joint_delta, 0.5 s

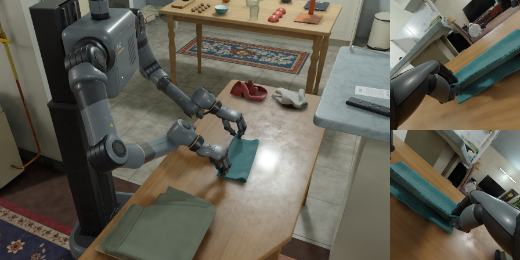R joints 26 50 -77 110 -21 -68 104, 500 -106 751, 29 -3 -96, 95 -12 29, 0, tips 16 39 124, 24 53 125, 6 51 125, -13 51 121. L joints 2 30 -44 104 -22 -46 58, 534 119 753, 30 -5 -95, -94 13 -31, 0, tips 16 -43 121, 25 -59 125, 6 -57 125, -13 -53 121. Torso joints 640. Base. Camera 586 -1157 1657, -15 81 -57, 99 17 -1

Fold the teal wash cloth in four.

R521520519548651490430516t501494500i501510499m500510500r499511500 L549528486542654382437523t501515503i501493499m500492500r499487500 B500500500
